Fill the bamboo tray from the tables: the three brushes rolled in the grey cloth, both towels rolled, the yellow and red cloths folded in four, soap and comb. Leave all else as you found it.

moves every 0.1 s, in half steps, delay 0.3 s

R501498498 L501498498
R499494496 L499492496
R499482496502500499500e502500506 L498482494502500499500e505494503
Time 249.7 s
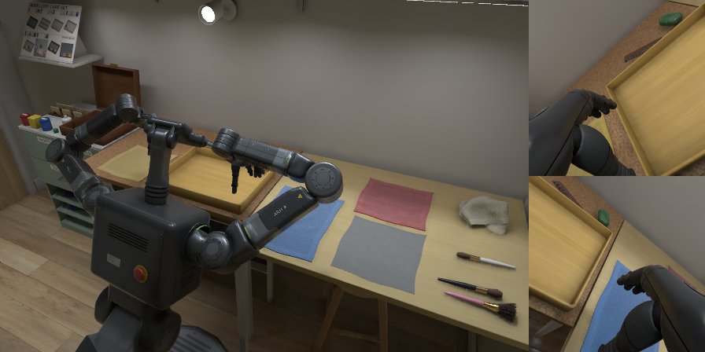C533 R482670509500600500549500587096t515488623i521606624m504606625r487607622l472604602e538632448 L398668570500600500451500413096t515512623i521394624m504394625r487393622l472396602e318660542

R498468494e500492508 L498466494e504482501
R498456494e499480504 L500456494e503468497
R498448492502500499500e496468499 L498446494502500499500e502454491
R498444494e493464496 L498442494e504450493
R501438498e493464496 L499436498e509450496
R502442499e493464496 L502440499e509450496
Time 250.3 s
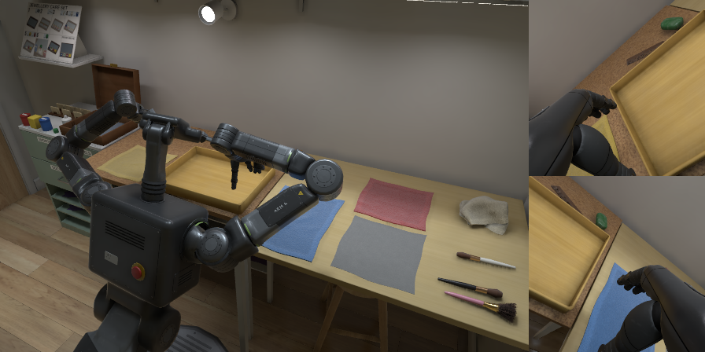C533 R482665508500600501549499587096t515488623i521606624m504606625r487607622l472604602e538630448 L397662570501600501451501413096t515512623i521394624m504394625r487393622l472396602e319657542

R502444499e492462494 L502444499e506450492
R501450498e491460490 L501450498e501450489
R501452498e491462490 L501450498e502454491
R501460498e494468491 L501458498e502460491
R501456498e492466494 L501456498e504460493
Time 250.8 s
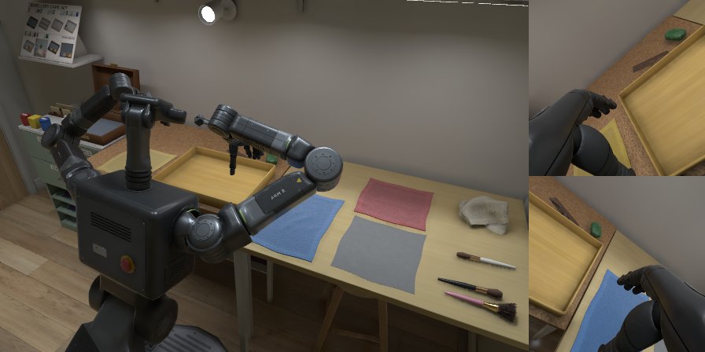C533 R481650508500600501549499587096t515488623i521606624m504606625r487607622l472604602e536621447 L397648569501600501451501413096t515512623i521394624m504394625r487393622l472396602e320644540

R501452498e492462492 L501452498e502454491
R499454498e492464494 L501454498e502456491
R499456498e493466496 L501454498e504458493
R502452499500500500500e493464496 L502452499e507458494
R502452499e493464496 L502452499e505456495
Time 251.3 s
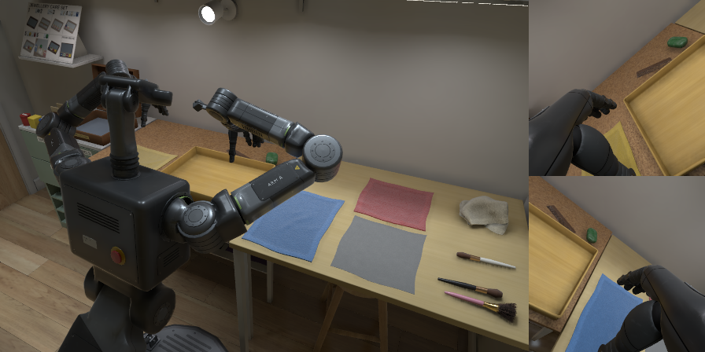C533 R482638508500600501550499587096t515488623i521606624m504606625r487607622l472604602e534610444 L397636569501600501451501413096t515512623i521394624m504394625r487393622l472396602e321631537

R502460499e493472498 L502460499e505464495
R502460499e493474498 L502460499498500501500e507464496
R502456499500500500500e494472500 L502456499e507464496
R501460498e494474500 L501458498e505464495
R501468498e496480501 L501468498e502470493
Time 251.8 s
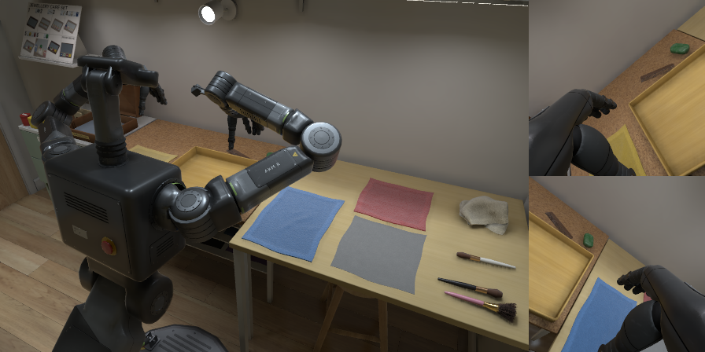C533 R482628508500600501549499587096t515488623i521606624m504606625r487607622l472604602e532603444 L397626570501600501451501413096t515512623i521394624m504394625r487393622l472396602e322623536

R501482498498500501500e497496505 L502480499e503484497
R502492499e498508509 L502492499e504500501
Le507508504
hold
L499494496500500500500
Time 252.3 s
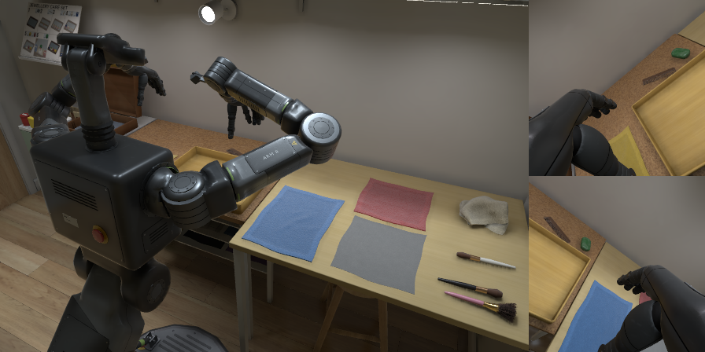C533 R482620509500600500550500587096t515488623i521606624m504606625r487607622l472604602e531598444 L398618570501600500450500413096t515512623i521394624m504394625r487393622l472396602e323615535

hold
hold
R521498493500508500500e507492486 L501496498
R552498486497520497500e513474462
R577498480495530495500e513458447
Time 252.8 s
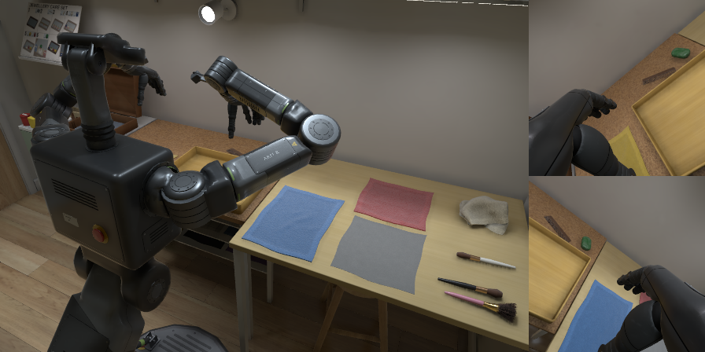C533 R482620509500600500549500587096t515488623i521606624m504606625r487607622l472604602e531599445 L398618570500600500451500413096t515512623i521394624m504394625r487393622l472396602e324616535

R585498476495534495500e512454441
R583498477495534495500e508456444
R583498477494534493500e503458450
R583498478494534493500e501464456
R583498478494534493500e499472465
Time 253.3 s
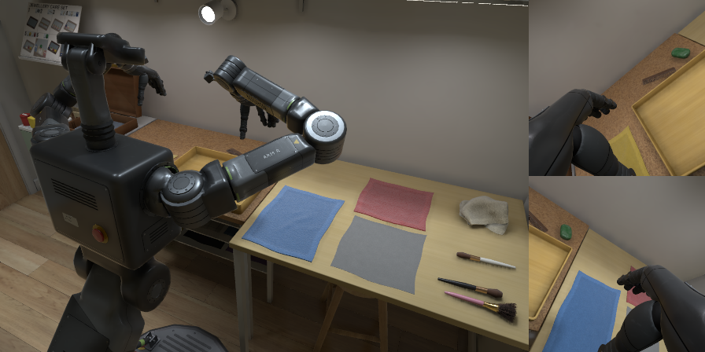C533 R494621506502600496564501577096t515488623i521606624m504606625r487607622l472604602e533593435 L398618570500600500451500413096t515512623i521394624m504394625r487393622l472396602e324616535

R584498480494534493500e500478469
R585498478494534493500e502488475
R583498478494534493500e499486480
R583500478494534493500e497484482
R562498484495524495500e496486491
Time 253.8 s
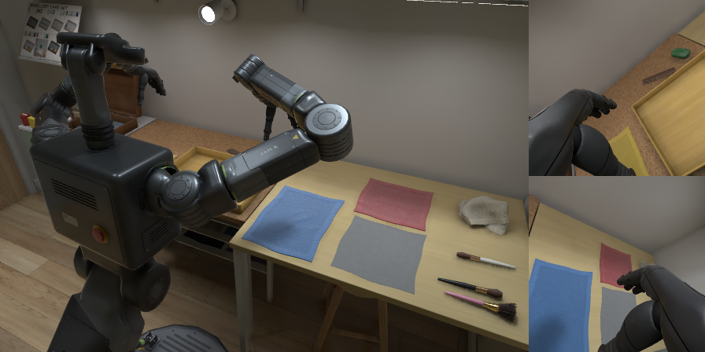C533 R517621500505599489585501553096t515488623i521606624m504606625r487607622l472604602e534584424 L398618570500600500451500413096t515512623i521394624m504394625r487393622l472396602e324616535

R532498490498512499500
hold
hold
hold
hold
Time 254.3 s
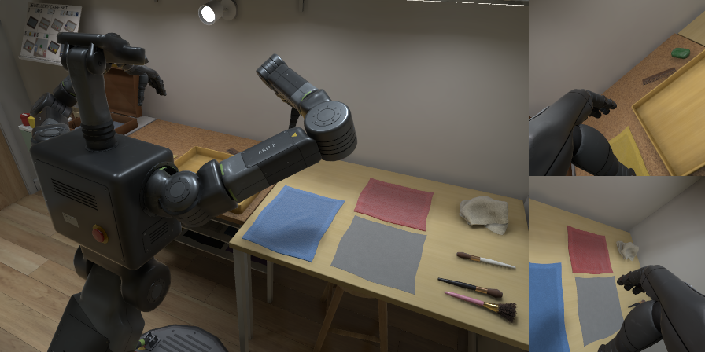C533 R532621496505599484594501535096t515488623i521606624m504606625r487607622l472604602e533582421 L398618570500600500451500413096t515512623i521394624m504394625r487393622l472396602e324616535

hold
R497496497
hold
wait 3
B499495500
B498487499
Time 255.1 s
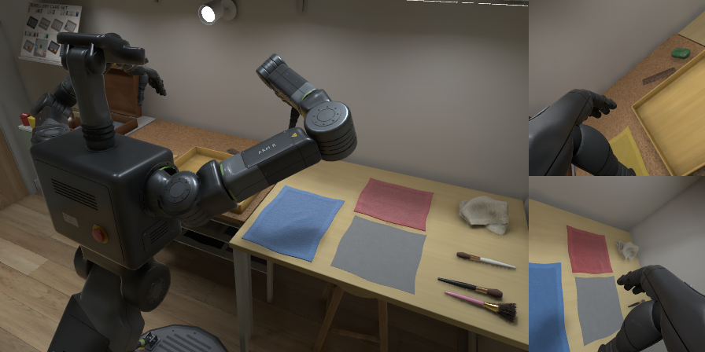C533 R531621496505599484594501535096t515488623i521606624m504606625r487607622l472604602e533582421 L398618570500600500451500413096t515512623i521394624m504394625r487393622l472396602e324616535

R503498495 B496476498
B494467497
B493459496
B492452495
B491446495
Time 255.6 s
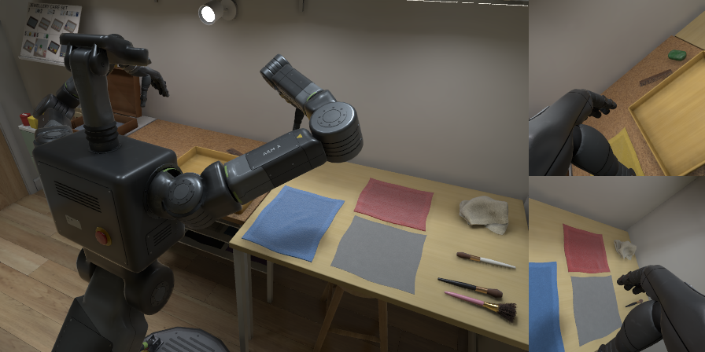C533 R536620492506599484594500535096t515488623i521606624m504606625r487607622l472604602e537582417 L403618567501600500450500413096t515512623i521394624m504394625r487393622l472396602e328616532

B490441495
B489437495
B488433494
B488431494
B488430494
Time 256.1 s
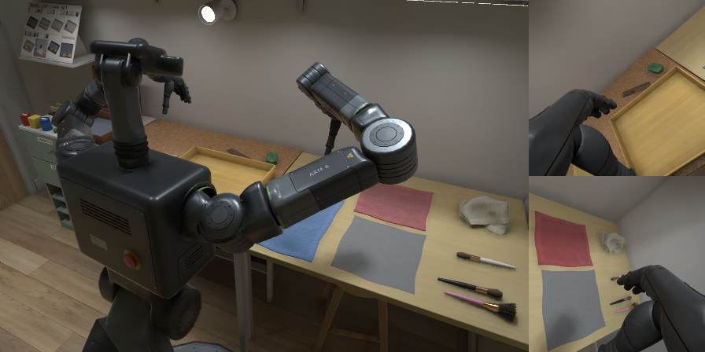C533 R559621472505599484594500533096t515488623i521606624m504606625r487607622l472604602e557582399 L427618549500600500449500414096t515512623i521394624m504394625r487393622l472396602e350616517

B489432494
B489434494
B489437494
B490442495
B491447495
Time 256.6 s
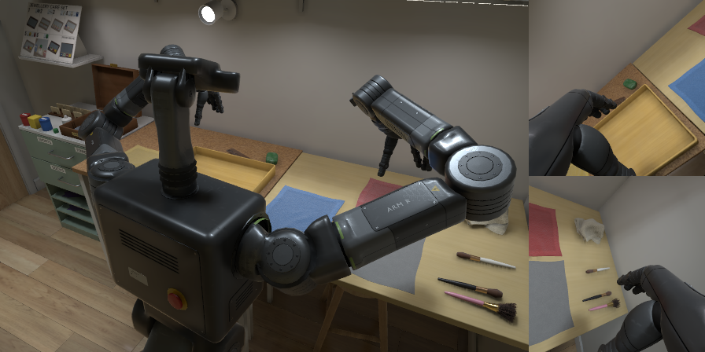C533 R591621442505599484595501531096t515488623i521606624m504606625r487607622l472604602e589582367 L461618522500600500447500415096t515512623i521394624m504394625r487393622l472396602e385616491

B492454496
B493461497
B495470498
B497479498
B498489499
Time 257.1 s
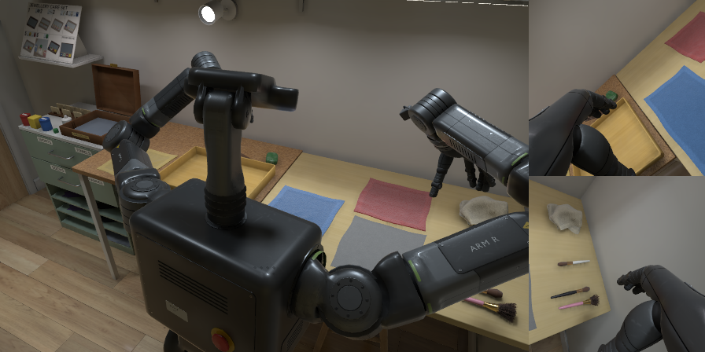C533 R611621423504599484596501529096t515488623i521606624m504606625r487607622l472604602e606582350 L482618505500600500445500416096t515512623i521394624m504394625r487393622l472396602e404616477

hold
hold
hold
hold
hold
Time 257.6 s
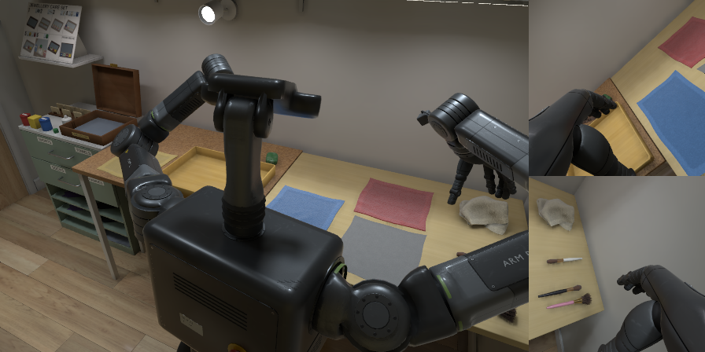C533 R616621418504599484596501529096t515488623i521606624m504606625r487607622l472604602e613582343 L488618500500600500445500416096t515512623i521394624m504394625r487393622l472396602e411616470

R516530500502488501500t500502501i500498501m500498500r500498500l500499501
R528562505505478503500t500507501i500493501m500492500r500492500l500495503
R535582509505470505500t500511501i500489501m500488500r500488500l500492504
R535580509505470505500t500512501i500487500m500488500r500488500l500492504
R535580509505470503500t500512500i500489500m500488500r500488500l501492504e514542467
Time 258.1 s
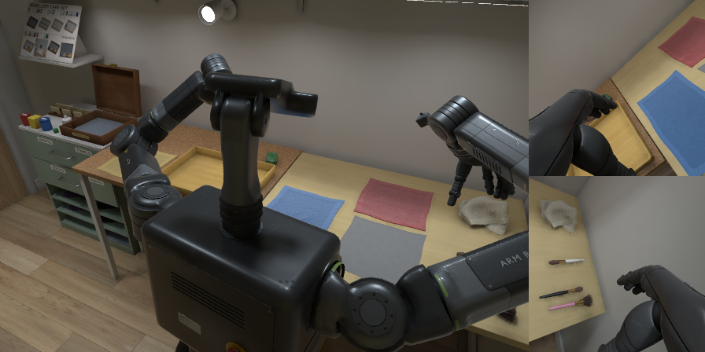C533 R619626419505599485593501536096t515490624i521603625m504604625r488604622l472603603e615586341 L487618501500600500445500416096t515512623i521394624m504394625r487393622l472396602e411616470

R535582509505470503500t500512500i500488500m500488500r500488500l501493503
R535580509505470505500t500511500i500488500m500488500r500488500l501491502
R535580509505472505500t500512500i500488500m500488500r500488500l500488501
R537580509507472504500t500511500i500488500m500488500r500488500l500488500
R535580509507470502500t500510500i500495500m500495500r500495500l499489500
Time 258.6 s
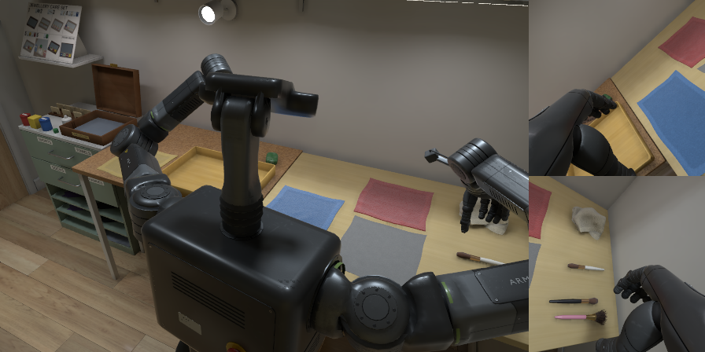C533 R628647422504599490581503558060t515509624i521583625m504584625r488584622l473590609e618597333 L488618501500600500445500416096t515512623i521394624m504394625r487393622l472396602e411616470

R537580509507470502500t500502500i500495500m500495500r500495500l500496500e504532484
R535578509505470505500t500502500m500497500l500496500e502524493
R535578509505472505500i500498500m500499500
R535580509507472504500t500506499i500496499m500498499
R535582509507472502500t500501500i500499500m500499500
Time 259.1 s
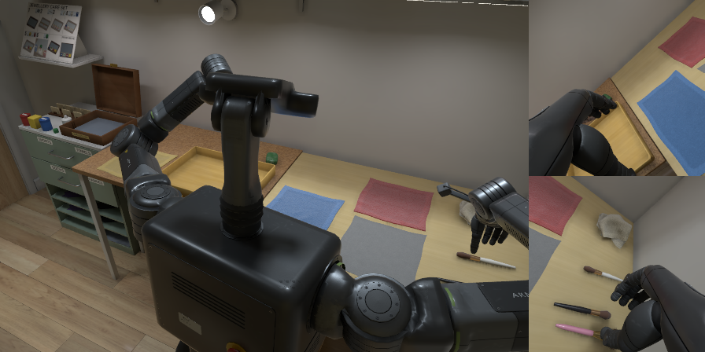C533 R637667425502600495564502577038t515519625i521572625m504573625r488573622l473576609e620606329 L488618500500600500445500416096t515512623i521394624m504394625r487393622l472396602e411616470

R534578510505472503500t500504500i500498500m500498500
R525562510503480503500t500499500i500502500m500500501
R516548506502490501500
R510538506t500499500
R507538504501498498500
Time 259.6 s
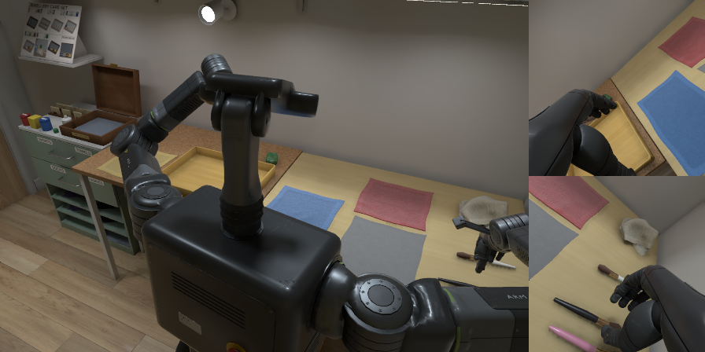C533 R645686427500600499546501589032t515523624i521570625m504571625r488572622l473574609e620613331 L488618500500600500445500416096t515512623i521394624m504394625r487393622l472396602e411616470

R509540504
R509538504500498500500e499512521
R505524503
hold
hold
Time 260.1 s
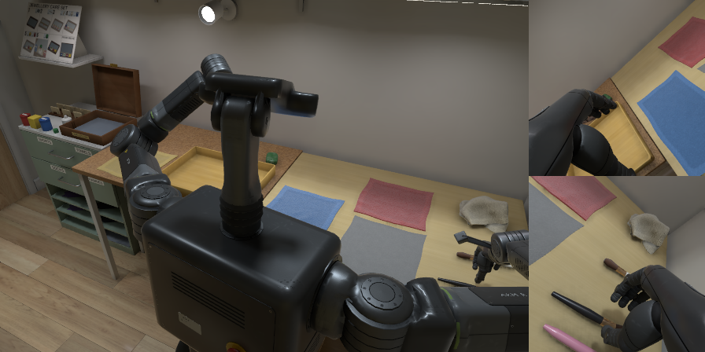C533 R648697429500600500542500591034t515522624i521571625m504572626r488572622l473574609e620618337 L488618500500600500445500416096t515512623i521394624m504394625r487393622l472396602e411616470

hold
hold
R500514500
R500532500500498500500
R498546501
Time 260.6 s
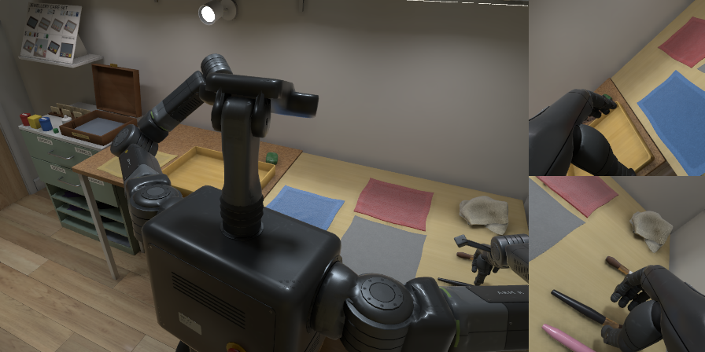C533 R648699429500600500542500591034t515522624i521571625m504572626r488572622l473574609e620618337 L488618500500600500445500416096t515512623i521394624m504394625r487393622l472396602e411616470

R498542501
R500530500
R499518498
R499510498
R498510499
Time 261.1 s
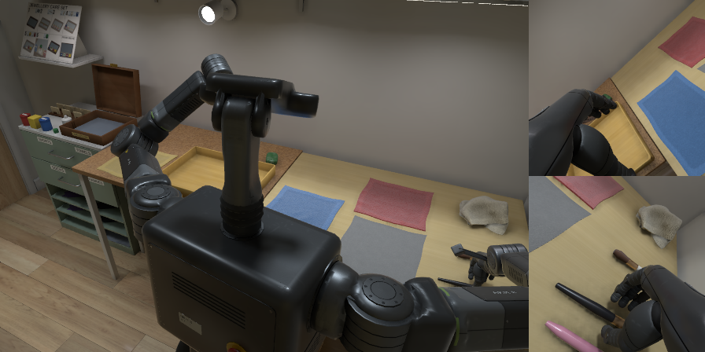C533 R648707429500600500541500591034t515522624i521571625m504572626r488572622l473574609e620622340 L488618501500600500445500416096t515512623i521394624m504394625r487393622l472396602e411616470

hold
hold
hold
Rt500503500i500499500m500496499r500497500l500497500
Rt500505500i500496500m500494499r500495500l500495500
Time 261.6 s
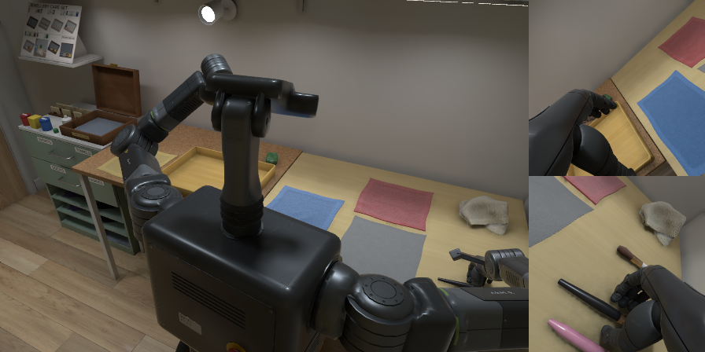C533 R648710429500600500541500591034t515522624i521571625m504571626r488572622l473574609e620624341 L488618500500600500445500416096t515512623i521394624m504394625r487393622l472396602e411616470

Rr500495500l500495500
Rt500504500i500496500m500495500r500495500l500495500
Rt500504500i500496500m500496500r500495500l500495500
Rt500504500m500496500r500495500l500495500
Rt500504500i500496500m500496500r500495500l500495500
Rt500504500i500496500m500496500r500495500l500495500
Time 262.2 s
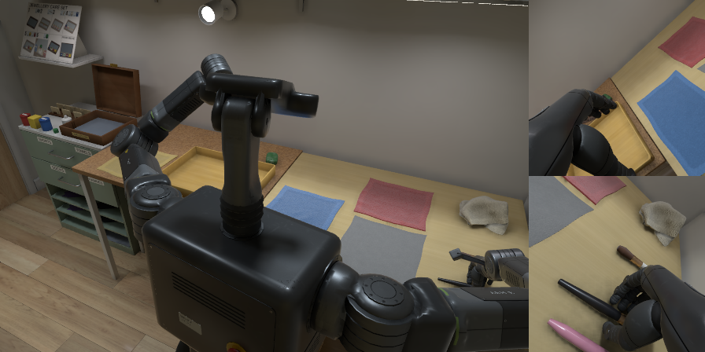C533 R648710429500600500541500591023t515527624i521567625m504565625r488566622l472568609e620624341 L488618500500600500445500416096t515512623i521394624m504394625r487393622l472396602e411616470

Rt500504500m500496500r500495500l500495500
Rt500504500i500496500m500496500r500495500l500495500
Rt500499500i500496500m500501500r500494500l500495500
Ri500496500m500501500r500500499l500495500
Rl500495500
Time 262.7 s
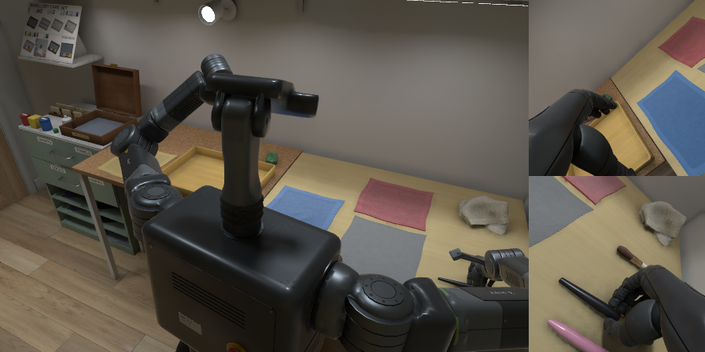C533 R648710429500600500541500591013t515532625i521561625m504559625r488559622l472560609e620624341 L488618500500600500445500416096t515512623i521394624m504394625r487393622l472396602e411616470

Rt500508498i500500499m500498499r500499499l501500500
Rt500513497i500498499m500496499r500499500l500501500
Rt501516496i500496498m500496499r500499500
Rt500512496i500494498r500499500
Rt500511497i500493498m500496499r500498499
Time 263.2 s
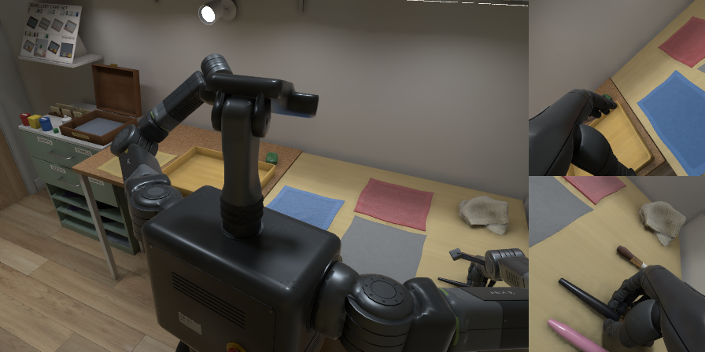C533 R648710429500600500542500591012t516532624i521559625m504559625r487557621l473555609e620624341 L488618500500600500445500416096t515512623i521394624m504394625r487393622l472396602e411616470

hold
Ri499493498
hold
hold
R499490498
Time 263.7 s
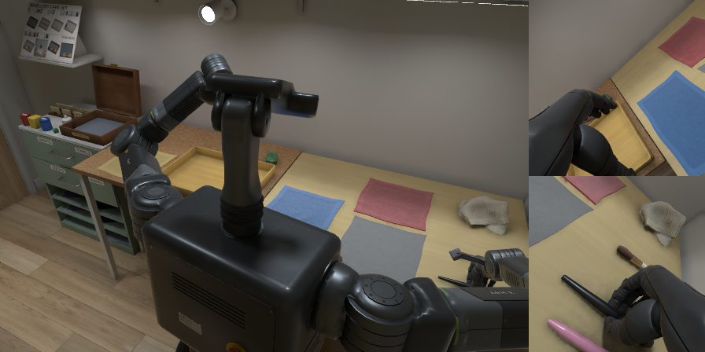C533 R648710429500600500541500591010t516534624i521560625m504558625r487557621l472556609e620624341 L488618500500600500445500416096t515512623i521394624m504394625r487393622l472396602e411616470

R499482498
R500476500
R498476501
R491470504
R484462508e501478498
R479456514e501478498
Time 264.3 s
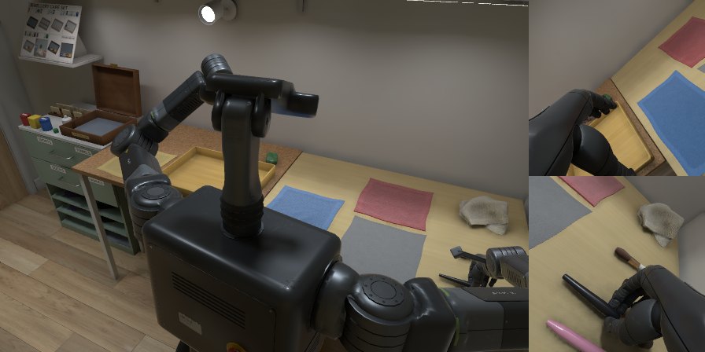C533 R648707429500600500541500591010t516534624i521560625m504558625r487556621l472556609e620623340 L488618500500600500445500416096t515512623i521394624m504394625r487393622l472396602e411616470

R480460511e501478502
R486474508
hold
hold
hold
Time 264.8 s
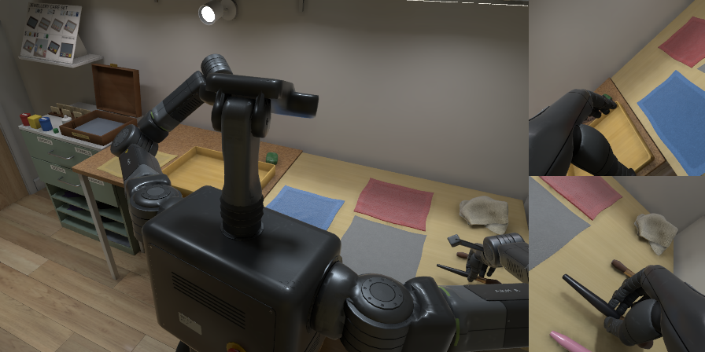C533 R645699432500600500542500591010t516534624i521560625m504558625r487556621l472556609e620618340 L488618501500600500445500416096t515512623i521394624m504394625r487393622l472396602e411616470

R499498498
R484498508
R455498524500498500500
R432498540t499511497m500496498
R423498545502496499500
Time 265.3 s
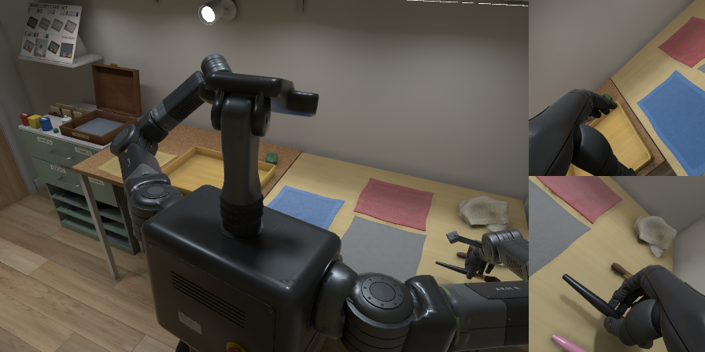C533 R644698432500600500542500591010t516534624i521560625m504558625r487556621l472556609e620618340 L488618501500600500445500416096t515512623i521394624m504394625r487393622l472396602e411616470

R423500545
R423500545500496500500e493502543
R423500545e490500550
R425498544500496500500
R425498544
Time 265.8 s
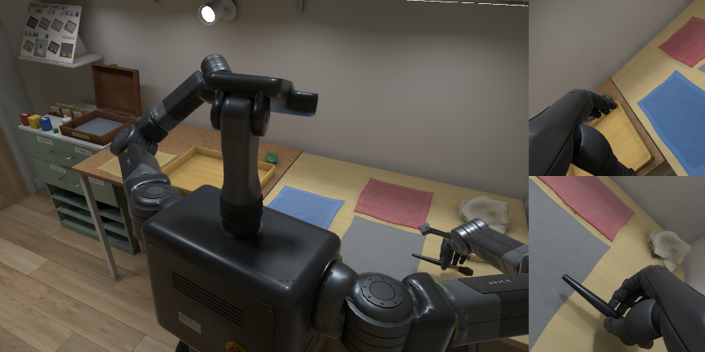C533 R628699442500600500540500592010t515534625i521560625m504558625r487556621l472556609e619619346 L488618501500600500445500416096t515512623i521394624m504394625r487393622l472396602e411616470

R423500545500496500500
R423500545
R423500545500496500500e479506555
R425498544e476504558
R427498544502496499500e474504558
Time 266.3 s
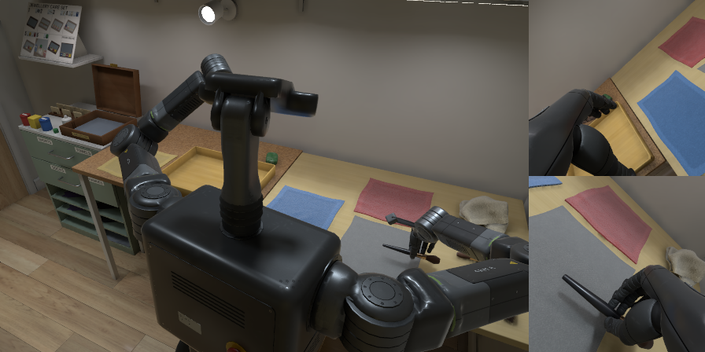C533 R610699454500600500537500593010t515534625i521560625m504558625r487556621l472556609e617620358 L487618501500600500445500416096t515512623i521394624m504394625r487393622l472396602e411616470

R433504538
R455518524
R471526514500500500500
R478530510
R482526509
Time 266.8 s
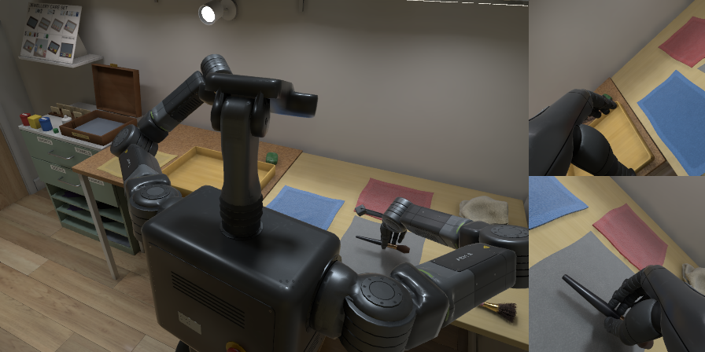C533 R591701466500600500534500594010t515534625i521560625m504558625r487556621l472556609e610623373 L487618501500600500445500416096t515512623i521394624m504394625r487393622l472396602e411616470

R490522503
R498516499
R499516498
R499512498t498511497m501496498
R501506498
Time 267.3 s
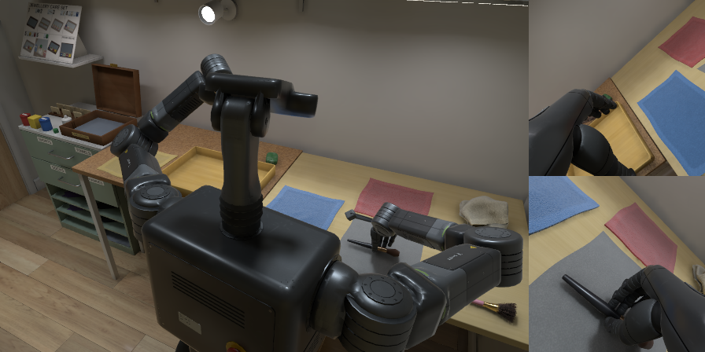C533 R588707468500600500534500594010t515534625i521560625m504558625r487556621l472556609e607628377 L487618501500600500445500416096t515512623i521394624m504394625r487393622l472396602e411616470

hold
hold
hold
hold
hold
hold
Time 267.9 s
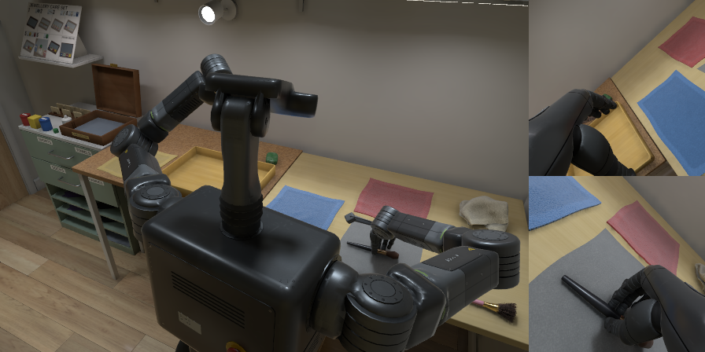C533 R588709468500600500534500594010t515534625i521560625m504558625r487556621l472556609e607629377 L487618501500600500445500416096t515512623i521394624m504394625r487393622l472396602e411616470

R501498498
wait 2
Rt500506498i500497499m500498499r501500500
Rt501500500i500500501m500499500r500499500
Rt500499500i500501500m500501500r500501500l500501500
Rt500499500i500502500m500502500r499502500l500502500
Rt499498500i500502500m500503500r500503500l500503500
Rt499497500i500503500m500503500r500504500l500504500
Rt500492500i500508500m500508500r500510500l500512500
Rt500490500i500511500m500511500r500511500l500512500
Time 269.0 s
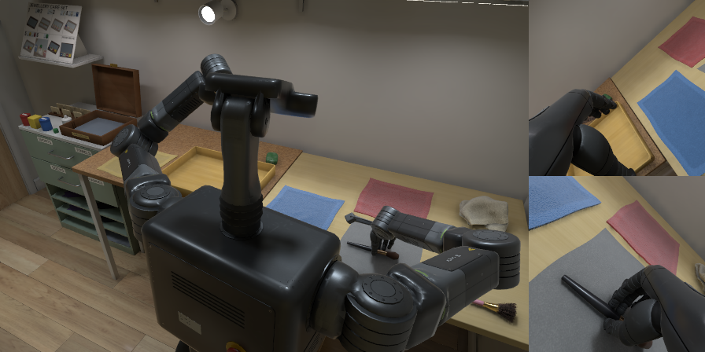C533 R588709468500600500534500594013t515532625i521561626m504559625r487557621l472556609e607629377 L487618501500600500445500416096t515512623i521394624m504394625r487393622l472396602e411616470

Rt500492499i500508500r500511500
Rt500496499l501508500
Rm500502500
hold
hold
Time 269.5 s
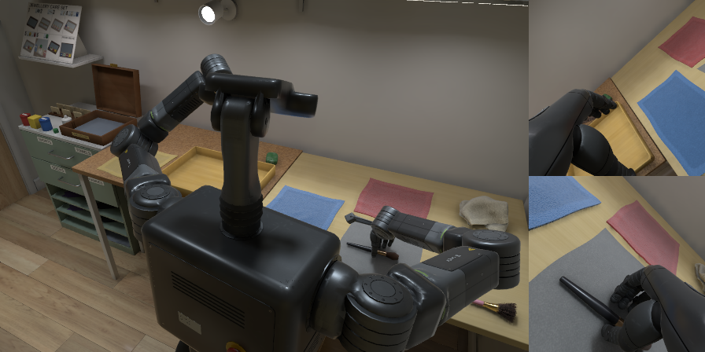C533 R588709468500600500534500594035t515522625i521572626m504571625r487571621l472570609e607629377 L487618501500600500445500416096t515512623i521394624m504394625r487393622l472396602e411616470

hold
R501480498
R501464498
R501452498e506468498
R499458496
R499470498
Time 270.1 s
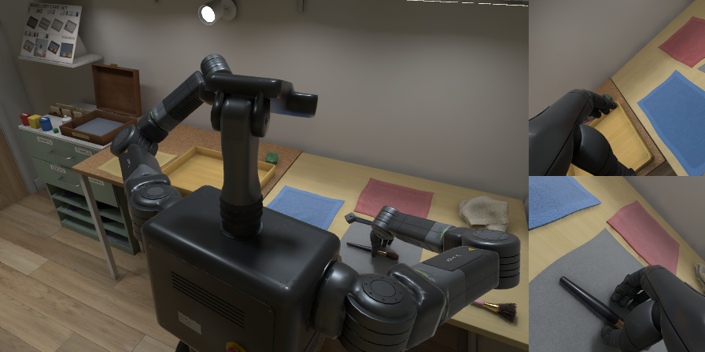C533 R588708468500600500534500594036t515521624i521572626m504572625r487573621l473575609e607629377 L487618501500600500445500416096t515512623i521394624m504394625r487393622l472396602e411616470

hold
hold
hold
R534490495
R566484493
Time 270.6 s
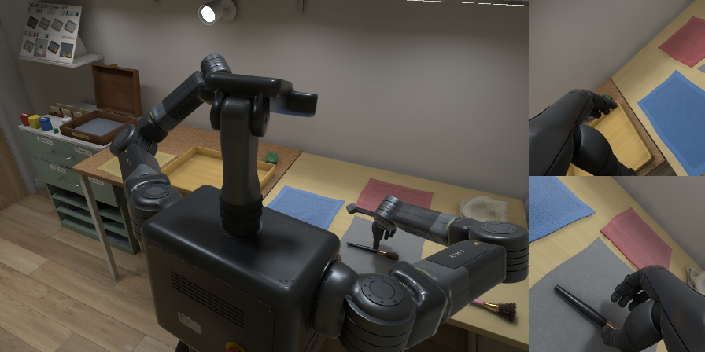C533 R588700468500600500534500594036t515521624i521572626m504572625r487573621l473575609e608623376 L487618501500600500445500416096t515512623i521394624m504394625r487393622l472396602e411616470

R591478491
R588480490
R591478491e513482478
R589478492
R587478492
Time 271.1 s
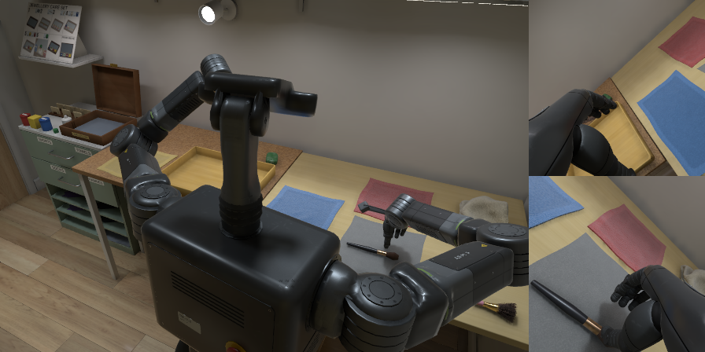C533 R600698466500600500534500594036t515521624i521572626m504572625r487573621l473575609e612621371 L487618501500600500445500416096t515512623i521394624m504394625r487393622l472396602e411616470

R586482490
R592492489
R595504486
R599514483
R599512483
